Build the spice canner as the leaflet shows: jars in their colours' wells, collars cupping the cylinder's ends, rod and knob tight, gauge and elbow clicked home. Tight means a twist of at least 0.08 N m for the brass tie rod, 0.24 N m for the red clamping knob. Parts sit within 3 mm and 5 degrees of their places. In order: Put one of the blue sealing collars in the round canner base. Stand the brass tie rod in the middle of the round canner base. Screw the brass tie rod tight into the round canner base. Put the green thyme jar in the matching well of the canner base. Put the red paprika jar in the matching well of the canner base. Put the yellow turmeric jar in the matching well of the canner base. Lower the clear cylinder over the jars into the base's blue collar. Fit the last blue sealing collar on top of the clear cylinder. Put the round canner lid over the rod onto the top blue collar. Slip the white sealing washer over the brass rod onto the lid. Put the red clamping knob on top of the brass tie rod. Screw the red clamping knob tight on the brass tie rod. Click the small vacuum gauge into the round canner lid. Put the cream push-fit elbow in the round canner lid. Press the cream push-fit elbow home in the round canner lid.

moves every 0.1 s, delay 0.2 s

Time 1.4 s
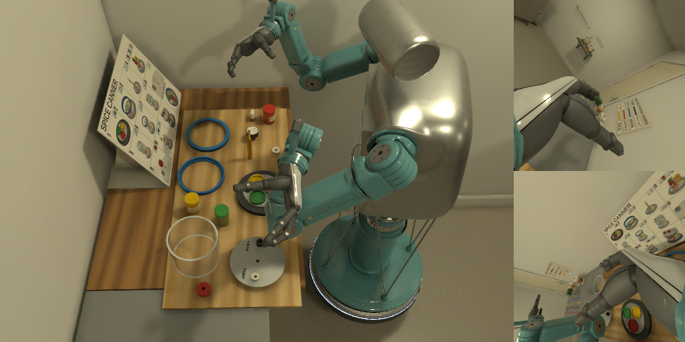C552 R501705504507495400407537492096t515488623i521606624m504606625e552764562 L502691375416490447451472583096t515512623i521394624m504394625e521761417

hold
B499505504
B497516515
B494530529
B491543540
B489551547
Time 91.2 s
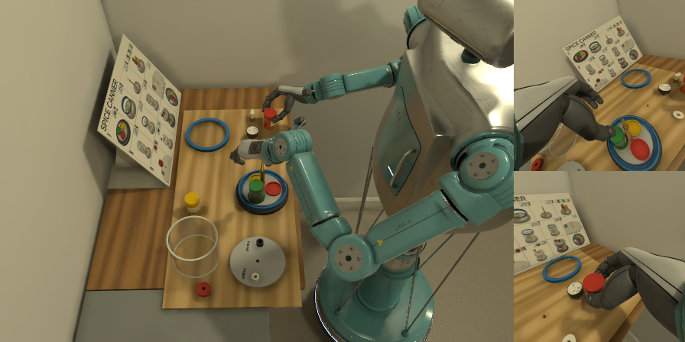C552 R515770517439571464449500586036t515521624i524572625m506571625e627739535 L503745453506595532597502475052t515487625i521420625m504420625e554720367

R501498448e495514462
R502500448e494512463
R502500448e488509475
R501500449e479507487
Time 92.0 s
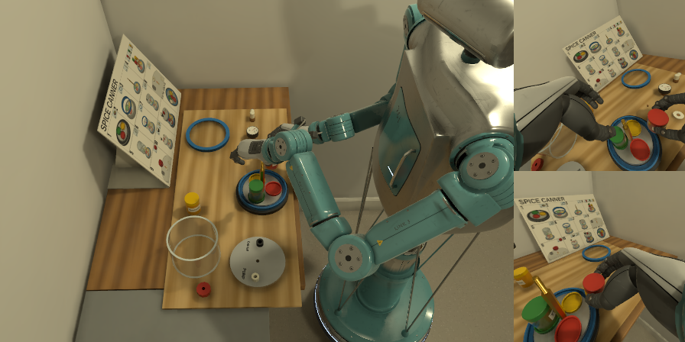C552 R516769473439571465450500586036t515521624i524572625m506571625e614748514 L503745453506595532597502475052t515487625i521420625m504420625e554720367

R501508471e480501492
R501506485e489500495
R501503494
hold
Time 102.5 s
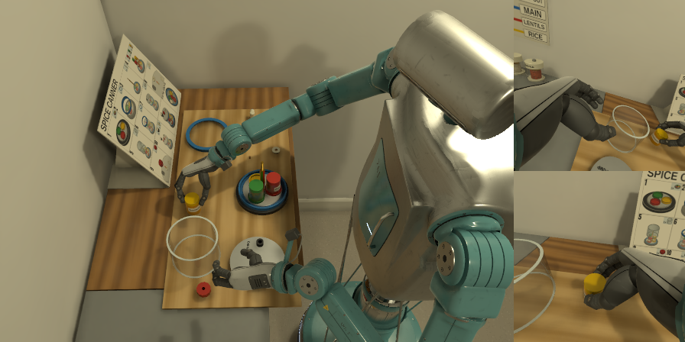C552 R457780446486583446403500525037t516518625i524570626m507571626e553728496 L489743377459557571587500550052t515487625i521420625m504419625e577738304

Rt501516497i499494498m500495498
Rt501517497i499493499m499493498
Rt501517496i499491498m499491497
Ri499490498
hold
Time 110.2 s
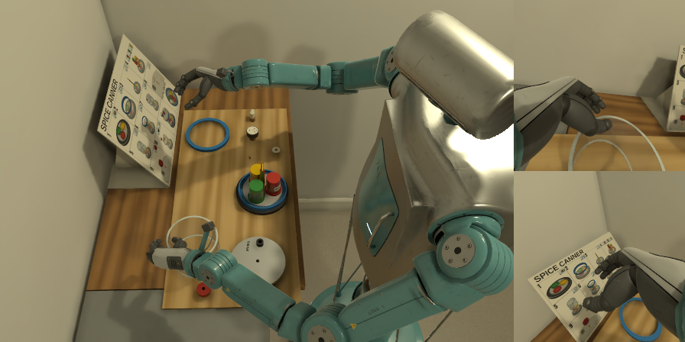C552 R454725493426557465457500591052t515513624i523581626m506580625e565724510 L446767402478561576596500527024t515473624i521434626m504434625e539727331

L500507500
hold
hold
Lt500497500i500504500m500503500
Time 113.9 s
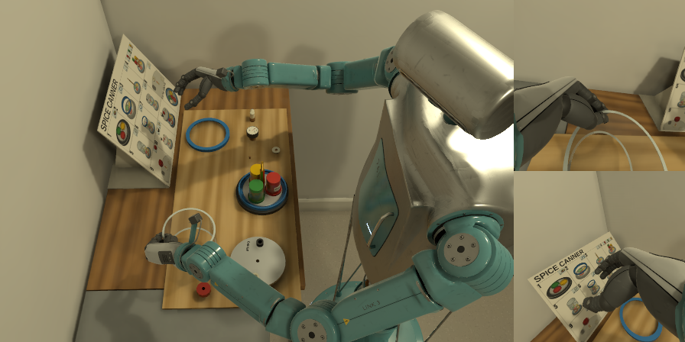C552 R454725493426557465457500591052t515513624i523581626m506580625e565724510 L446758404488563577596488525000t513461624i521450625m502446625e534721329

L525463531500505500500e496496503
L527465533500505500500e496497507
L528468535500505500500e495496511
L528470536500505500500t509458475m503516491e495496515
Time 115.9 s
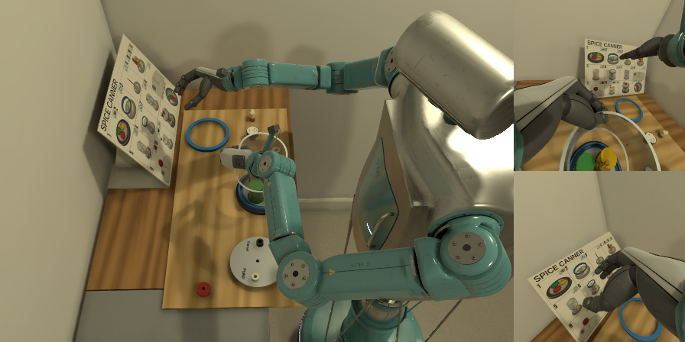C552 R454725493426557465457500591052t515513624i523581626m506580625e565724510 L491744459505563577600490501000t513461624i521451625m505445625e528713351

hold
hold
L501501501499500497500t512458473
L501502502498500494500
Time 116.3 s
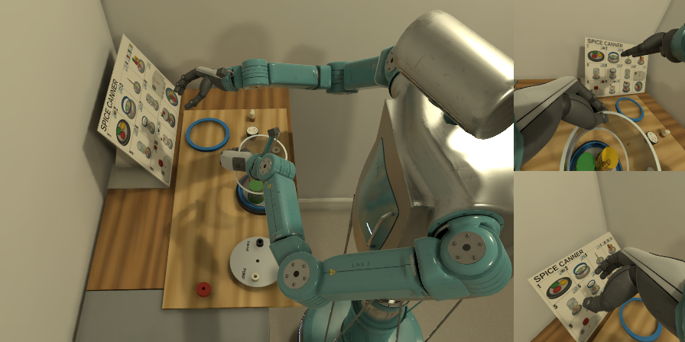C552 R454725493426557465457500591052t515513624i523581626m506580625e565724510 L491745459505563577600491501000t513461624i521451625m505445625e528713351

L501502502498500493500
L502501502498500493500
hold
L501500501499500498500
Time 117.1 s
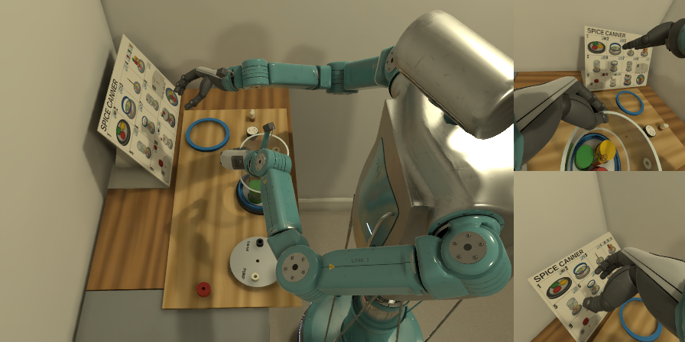C552 R454725493426557465457500591052t515513624i523581626m506580625e565724510 L492746460511565575598481502000t514461624i521451625m505445625e527711353

Lt513457473
hold
hold
L501504500500500500500
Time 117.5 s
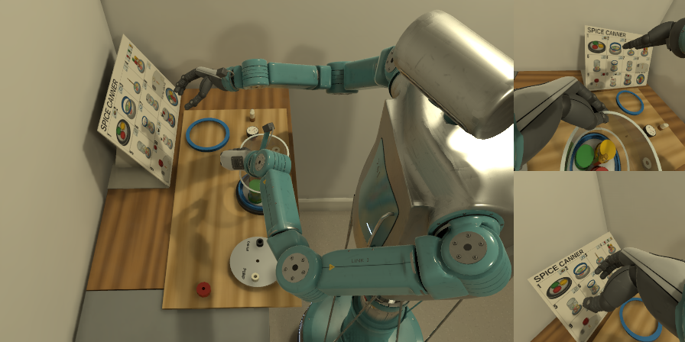C552 R454725493426557465457500591052t515513624i523581626m506580625e565724510 L492746460512565575598480501000t514461624i521451625m505445625e527711353

L501509499
L501511499500500500500
L500509499
L500509500
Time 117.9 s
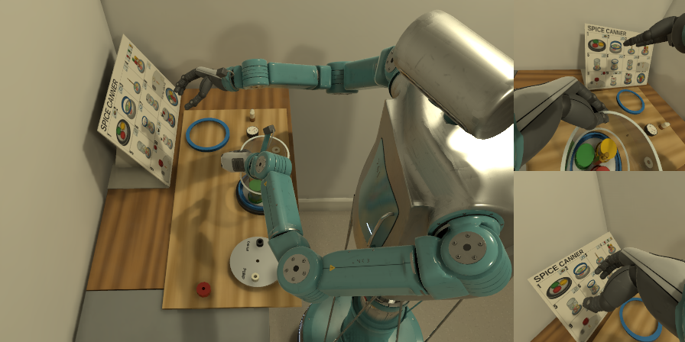C552 R454725493426557465457500591052t515513624i523581626m506580625e565724510 L493749460512565575598481501000t514461624i521451625m505445625e528712353

L501509500
L500508500
L500508500
L500509500e501501501
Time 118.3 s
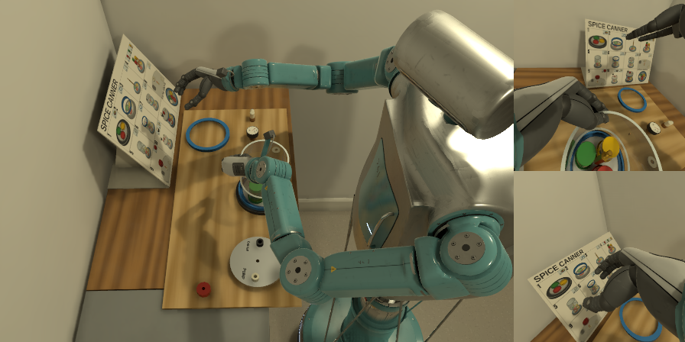C552 R454725493426557465457500591052t515513624i523581626m506580625e565724510 L493753460511565575598481501000t514461624i521451625m505445625e530715353

L500509500e501501501
L500508500e501502501
L501508500t514457473i497527485m500517490e502503501
L500508500e503503502
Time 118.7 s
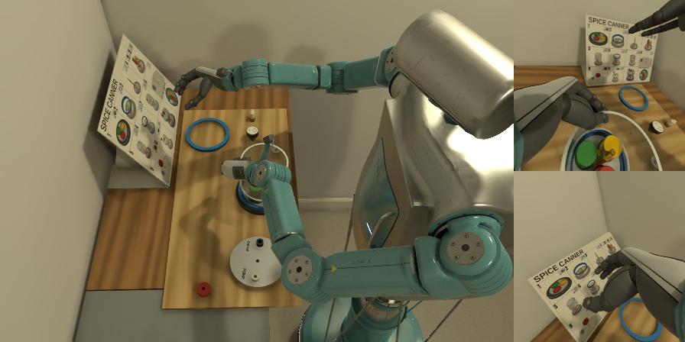C552 R454725493426557465457500591052t515513624i523581626m506580625e565724510 L492757460511565575598481501000t514461624i521451625m505445625e530716354

L500509500e503503502
L500509500e502503502
L500509500e502503501
L500508500e502503502
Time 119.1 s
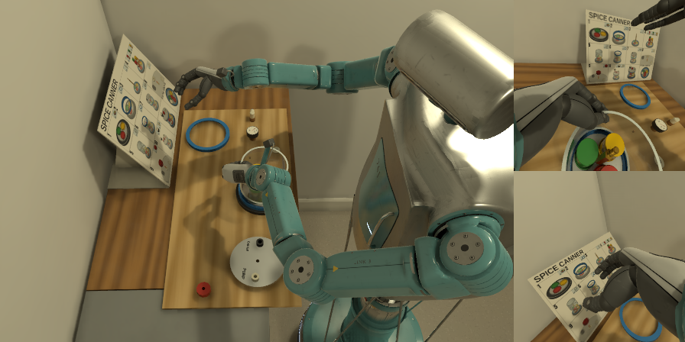C552 R454725493426557465457500591052t515513624i523581626m506580625e565724510 L493761460511565575598481501000t515461624i521451625m507446625e531717355

L501508500e503503502
L501508499e503503502
L500508499e502502501
hold
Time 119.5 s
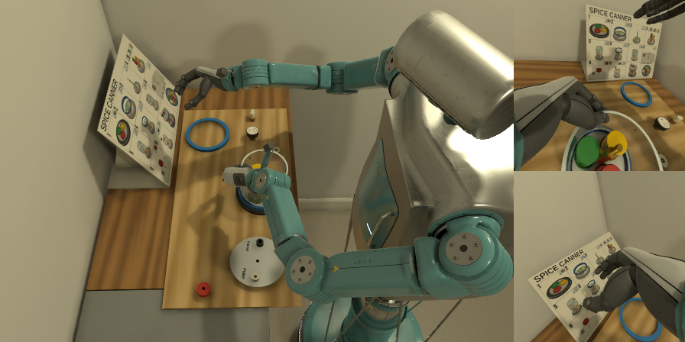C552 R454725493426557465457500590052t515513624i523581626m506580625e565724510 L492764460511565575598481502000t515461624i521451625m507446625e532718355

hold
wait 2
L501501500500500500500t508476489i498514493m499510495
Lt499500500i500499500m500501500
Lt500501500m500499500
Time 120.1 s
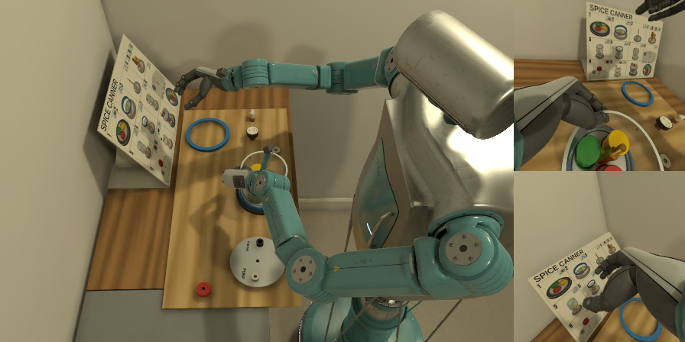C552 R454725493426557465457500591052t515513624i523581626m506580625e565724510 L492765460511565575598481501000t516461624i521451625m507446625e533719356

Lt499502500i497498500m500499500
Lt500502500i499499500m500499500
Lt500502500i499498500m500498500
Lt500507500i500488499m500491499
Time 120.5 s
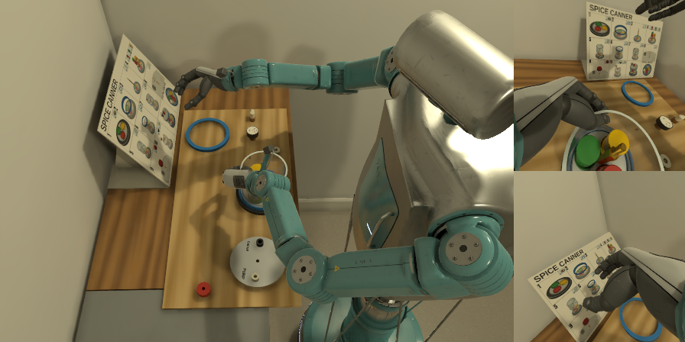C552 R454725493426557465457500591052t515513624i523581626m506580625e565724510 L492766460511565575598481501003t515463624i522448626m507443625e533719356

Lt500506500i500486498m499490499
Lt500504500i499487498m497490499
Li500496500m497498500
Li500502501m498503501
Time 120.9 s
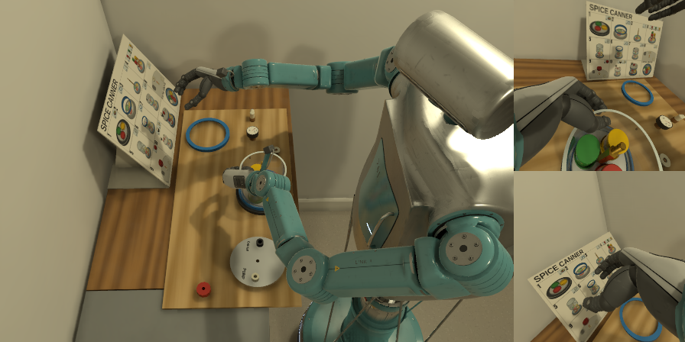C552 R454725493426557465457500591052t515513624i523581626m506580625e565724510 L493766460511565575598481501019t515469624i522437625m507435625e533719356

hold
hold
hold
Lm500501500
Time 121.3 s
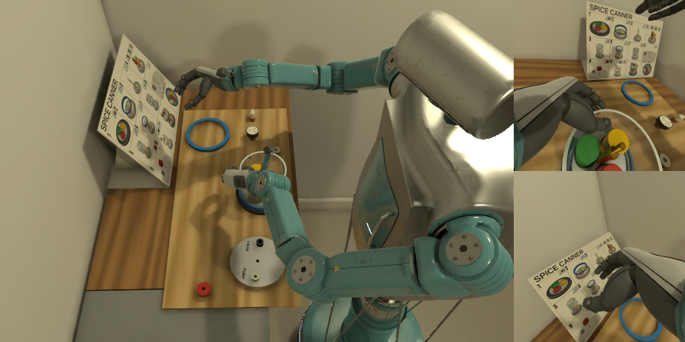C552 R454725493426557465457500591052t515513624i523581626m506580625e565724510 L493766460511565575598481501019t515470624i521436625m504436626e533719356

R500501501t500497500i500503500m500503500 L500499500
R501506503502498498500t500492500i500508500m500509500 L500493500
R502514507505496494500t500487500i500513500m500514500 L500485499
R503527513510492490500t500489500 L500477497500499500500
R504537517514489486500 L500474491500498501500
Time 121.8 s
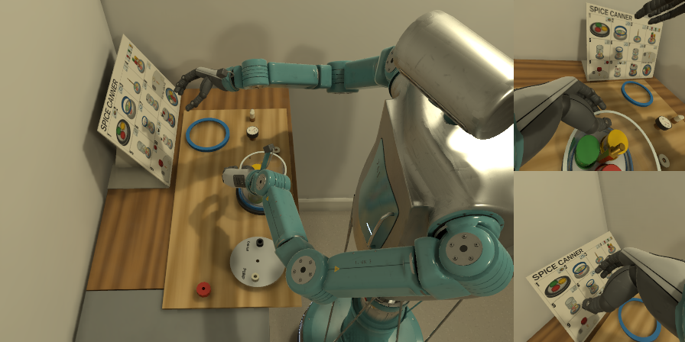C552 R455728494429561465455499589066t515506625i523588626m506588625e566723511 L493763460511565575598481501018t515470625i521437625m504437625e532718355

R505543520515487483500 L500482475500496502500e495499473
R505545521516486483500 L499494457501493503500e501507459
R504546521517486483500 L499501448501491504500e507512453
R505546521517486482500 L500502447501490504500e511512454
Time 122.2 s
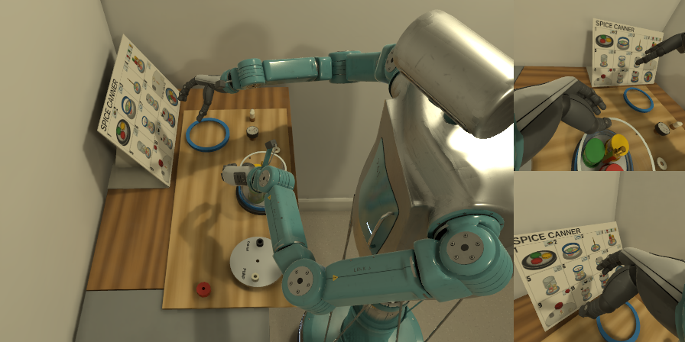C552 R457746503451582470439493579079t515500625i523594626m506594625e567718517 L492755450505565576598484508018t515470625i521437625m504437625e531718344

R505546521516486482500 L500502448501491504500e514510455
R505546520516486483500 L500502448501491504500e517508456
R505546519516486483500 L500502448501491504500e519506458
R504543517515487484500 L499502448502490503500e520504459
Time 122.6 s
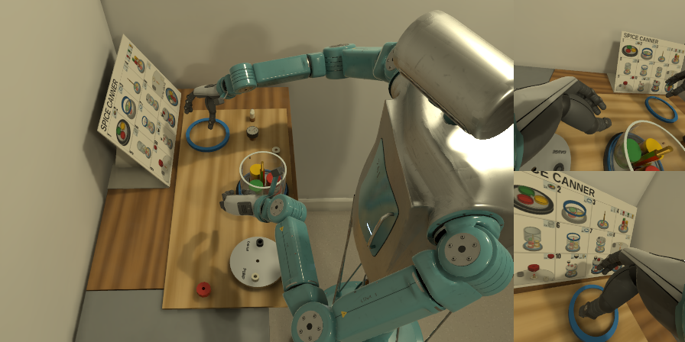C552 R461767512480597484422494562080t515499625i523594626m506594625e562715517 L491756427490564577597490521018t515470625i521437625m504437625e536722325

R503532513511491488500 L499502448502490503500e522502460
R502520508507494493500 L500503448501491504500e523500462
R501509504504497497500 L500502448501491504500e524497463
R501504501502499499500 L499502448501491504500e525495465
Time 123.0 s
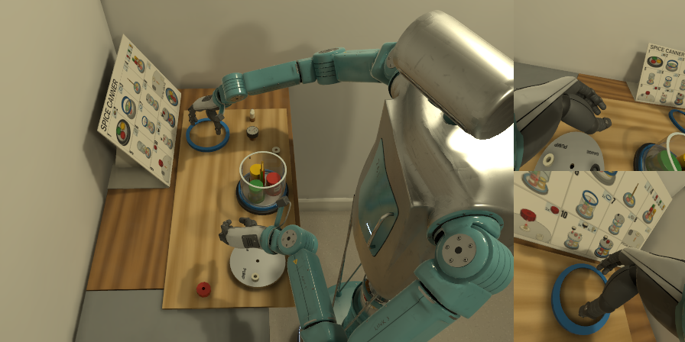C552 R463781518499600498413500550080t515499625i523594626m506594625e556716512 L490757405476561576594494535018t515470625i521437625m504437625e545723308

L499502450501491504500e525493468
L500502453501491504500e524493472
L500502465500493503500
L499501478500496501500
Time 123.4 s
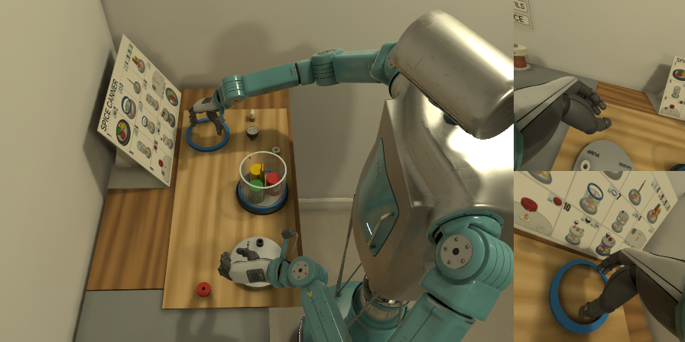C552 R463782519500600500413500549080t515499625i523594626m506594625e555716512 L489757384463558572589499547018t515470625i521437625m504437625e555721294

L499500490
L500501496500499500500
hold
hold
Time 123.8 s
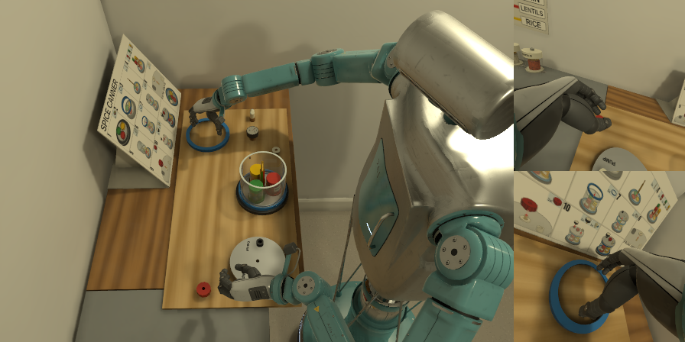C552 R463782519500600500413500549080t515499625i523594626m506594625e555716512 L489758377459558571587500550018t515470625i521437625m504437625e558719290

hold
R500505500
R500510500
R500515500
R500515500t500496500i500504500m500503500
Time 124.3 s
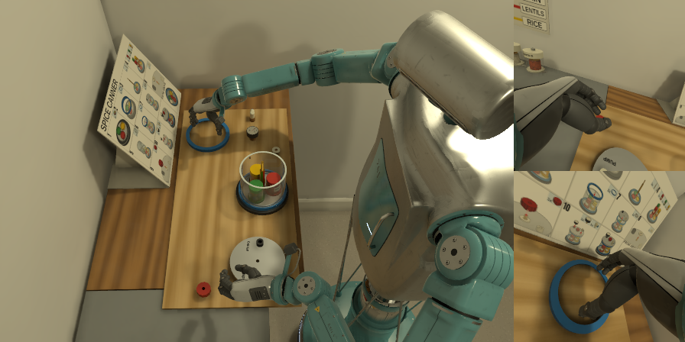C552 R463783519500600500413500549080t515499625i523594626m506594625e555717511 L489758377459558571587500550018t515470625i521437625m504437625e559720290

R500513500t500491499i500506500m500509500
R500509501t500489499i500511499m500511500
R500505500i500507499
Ri500505499m500508500
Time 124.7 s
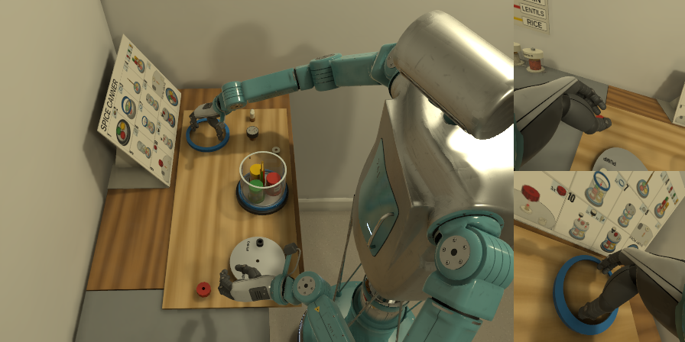C552 R463789519500600500413500549089t515494624i524599626m506599626e554718509 L489758377459558571587500550018t515470625i521437625m504437625e559720290

Rt501491497i500505498m500509499 L499500501
Rt501489497i501505498m500509499
R501503500500500499500t501487496i501505498m500510498
Rt501486496i501506498m500511498
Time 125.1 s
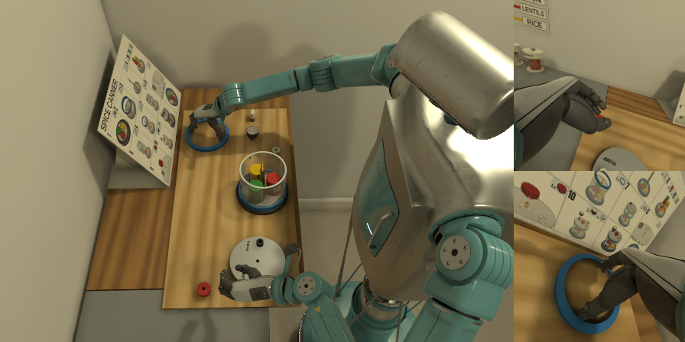C552 R463789519499600500413499549090t515496625i523602625m506601626e554719509 L489758377459558571587500550018t515470625i521437625m504437625e558720291

Rt501485495i501507498m500512498
Rt501484494i501508497m500513498
R501502500t501482493m499514497
R501497500t502481493i501508497m499515497
R501490499499499499500t498481494i501509497m499515497
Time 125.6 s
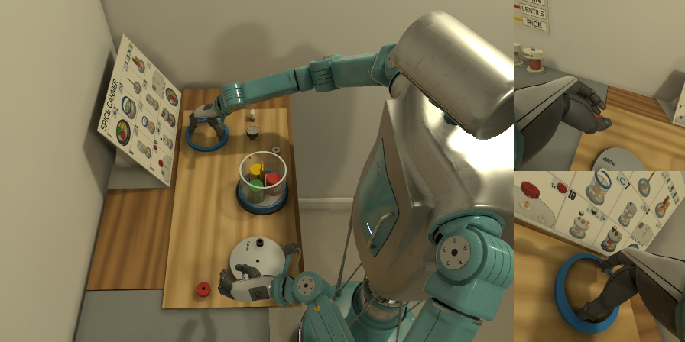C552 R463789519499600501413499549091t515496624i524603625m507601626e554719509 L489758377459558571587500550018t515470625i521437625m504437625e558720291

R505479495499495500500t496481493m499516496
R511471490500490500500t501480493i501510496m499517496
R519467483500485500500t500480492m499517496
R523465479500482499500t504478492i501510496m499517496
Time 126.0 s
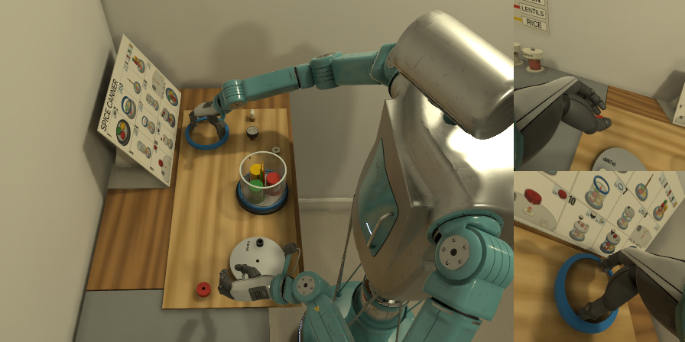C552 R464783517500600500411500545091t513496624i524603625m507602626e558716514 L489758377459558571587500550018t515470625i521437625m504437625e558720291

R524465477500480499500t500477491m498518495
R524466475499480500500t503476491i501510496e519472524
R524468473499480500500t497476490m498519495
R524470471499480499500t501474490i501510496
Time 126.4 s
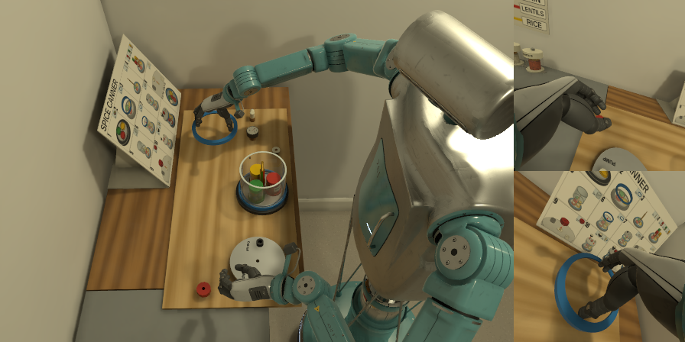C552 R473768509500600501402500520091t515497624i524604625m507603626e568706525 L489758377459558571587500550018t515470625i521437625m504437625e558720290

R523472468500480499500t501473489m498520495
R523474466500480500500t500472488i501511495
R523475464499480500500t501471488i501510496m498521494
R523476464499480499500t502470487i501507497m499522494
